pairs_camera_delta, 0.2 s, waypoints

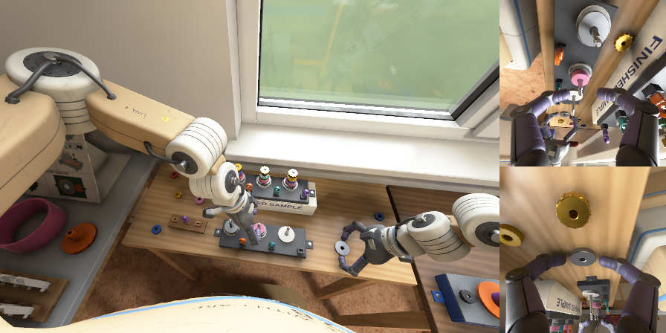R 254 229 560, -37 43 82, -39 73 -56, 46, tips 0 -32 130, 0 31 130. L 19 151 534, 34 54 77, -15 -78 61, 37, tips 0 28 130, 0 -26 131. Base. Camera 585, 0 -61 -79

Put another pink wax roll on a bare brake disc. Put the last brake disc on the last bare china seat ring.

R: position x=+0 y=+0 z=+0 grip=+1 index index_x=+0 index_y=+0 index_z=+0 | L: position x=-33 y=-26 z=-2 rotation rx=+0.5 ry=-0.6 rz=-2.1 grip=+3 thumb thumb_x=+0 thumb_y=+1 thumb_z=+0 index index_x=+0 index_y=-3 index_z=+0 | base forward=+0 left=+0 turn_left=+0.0
